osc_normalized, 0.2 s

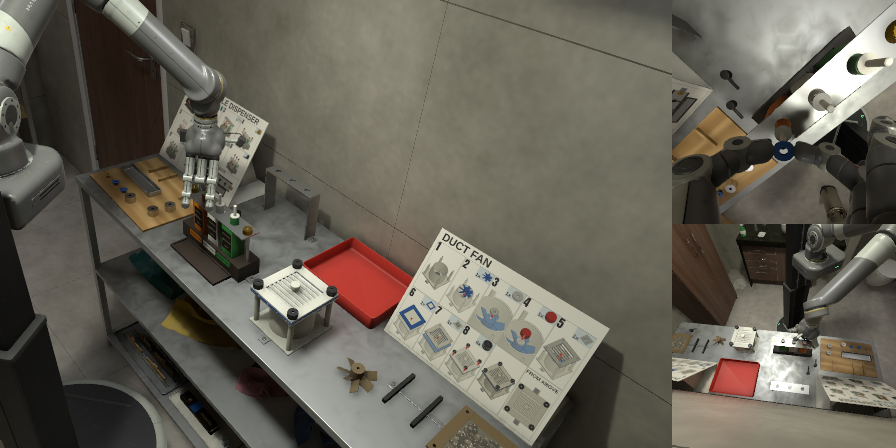R 420 -314 200, 0 1 -100, -100 -10 0, 19, tips 0 -23 158, 30 107 171, 0 20 160, -30 105 172. Base. Camera -779 -708 978, 82 2 -57, 11 -99 13

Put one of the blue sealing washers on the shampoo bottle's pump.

[0.005, 0.003, -0.020, 0.011, -0.009, 0.000, 0.94, 0.000, 0.000, 0.000, 0.000, 0.000, 0.000, 0.000, 0.000, 0.000, 0.000, 0.000, 0.000, 0.000, 0.000, 0.000]
